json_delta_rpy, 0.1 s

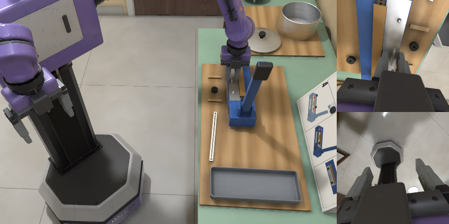R 395 -153 372, 0 0 -100, 0 -100 0, 94. L 414 484 83, 0 -1 -100, -72 -70 0, 20. Base. Camera 916 -249 957, -48 41 -78, 67 74 -3

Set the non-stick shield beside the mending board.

{"left": {"rotation": {"roll": 0.2, "pitch": -0.1, "yaw": 0.0}, "grip": 0.00}}
